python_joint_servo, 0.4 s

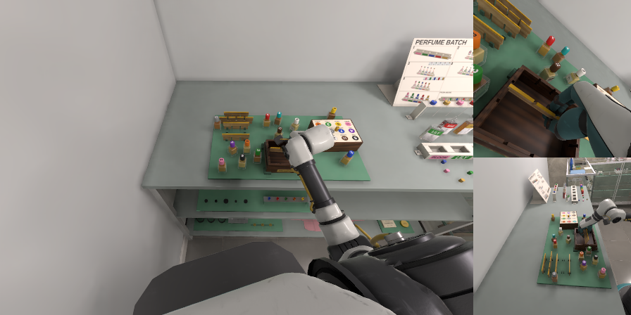R joints 4 22 108 8 -77 24, 459 -363 48, 0 0 -100, 95 -31 0, 0, tips 15 42 124, 24 51 125, 6 52 124, -10 43 57, -22 41 52. Torso joints 422. Base. Camera 64 -25 656, 57 -16 -80, -28 -96 0
arm.servo_j([0.071, 0.384, 1.881, 0.137, -1.337, 0.421])
arm.gripper.move(0.000)
arm.move_thumb(0.015, 0.042, 0.124)
arm.move_index(0.024, 0.051, 0.125)
arm.move_middle(0.006, 0.052, 0.124)
arm.move_ring(-0.010, 0.043, 0.057)
arm.move_little(-0.022, 0.041, 0.052)
torso.move(0.422)
base.move(0.000, 0.000, 0.000)

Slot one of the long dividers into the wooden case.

arm.servo_j([0.069, 0.376, 1.873, 0.124, -1.330, 0.421])
arm.move_thumb(0.015, 0.046, 0.123)
arm.move_index(0.022, 0.047, 0.124)
arm.move_middle(0.006, 0.051, 0.123)
arm.move_little(-0.021, 0.040, 0.053)
